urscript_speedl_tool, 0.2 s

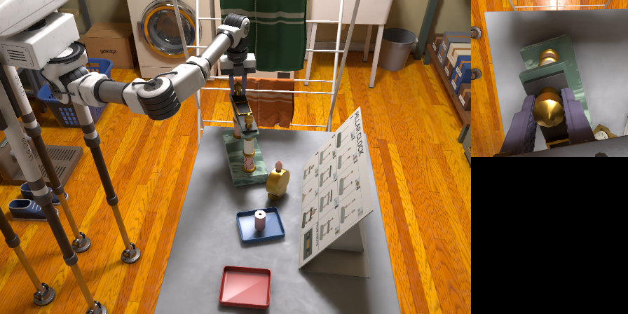R -8 771 1227, 0 100 0, 99 0 10, 27. Camera 1005, -1 66 75, 100 2 0

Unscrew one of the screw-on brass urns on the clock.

speedl(in_tool([0.001, 0.002, 0.000, 0.00, 0.00, -2.04]), a=5)
rq_move(255)
